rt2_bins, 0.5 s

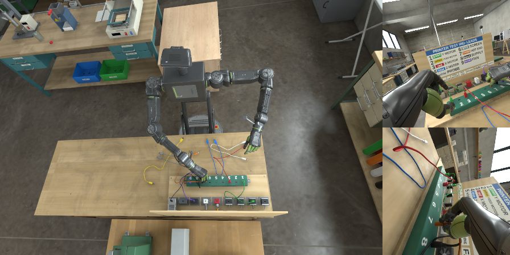R 655 101 75, 60 5 -80, 15 97 18, 0, tips 8 39 124, 25 49 125, 5 49 124, -10 43 56, -22 42 50. L 496 383 230, 43 -46 -78, -88 0 -48, 21, tips 15 -21 124, 15 -72 125, 6 -43 74, -10 -41 66, -22 -40 59. Base. Camera 938 236 1492, -44 -14 -89, -2 99 -15

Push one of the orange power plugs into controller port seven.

0 129 131 142 128 128 128 255 128 128 128 128 128 128 128 128 128 128 128 128 128 128 128 129 128 127 128 128 128 199 128 128 128 128 128 128 128 128 128 128 128 128 128 128 128 128 128 128
